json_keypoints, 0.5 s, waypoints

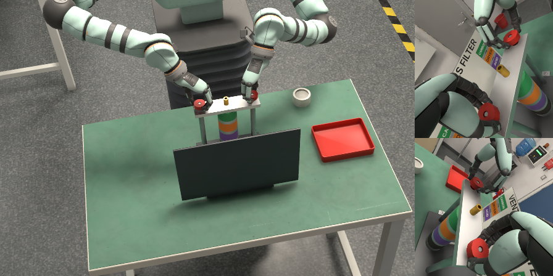R 479 -82 223, 0 -2 -100, 54 84 -1, 23, tips 13 22 104, 18 59 106, 3 56 105. L 478 67 223, 0 0 -100, -80 60 0, 23, tips 12 -21 104, 18 -55 105, 3 -57 106. Base. Camera 1727 -168 1479, -66 5 -75, 17 98 -8
{"right": {"points": [478.8, -79.7, 342.7, 467.6, -99.7, 222.9, 491.0, -63.6, 222.4], "thumb": [12.7, 21.9, 104.2], "index": [17.6, 58.5, 105.6], "middle": [3.4, 56.5, 105.1]}, "left": {"points": [478.1, 67.0, 342.7, 461.1, 79.8, 222.7, 495.4, 54.2, 222.7], "thumb": [12.3, -20.6, 104.4], "index": [18.4, -55.2, 105.4], "middle": [3.4, -56.9, 105.6]}, "base": [0.0, 0.0, 0.000]}

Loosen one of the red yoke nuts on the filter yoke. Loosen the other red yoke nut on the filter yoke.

{"right": {"points": [478.1, -81.5, 344.0, 482.9, -94.3, 224.0, 472.1, -68.7, 224.1], "thumb": [13.7, 31.2, 102.1], "index": [17.4, 49.5, 103.6], "middle": [3.5, 52.4, 104.0]}, "left": {"points": [480.3, 66.0, 343.6, 466.5, 61.4, 223.7, 493.6, 70.4, 223.6], "thumb": [12.6, -25.2, 103.5], "index": [18.1, -52.3, 104.5], "middle": [3.3, -54.4, 104.7]}, "base": [-0.1, -0.1, 0.000]}
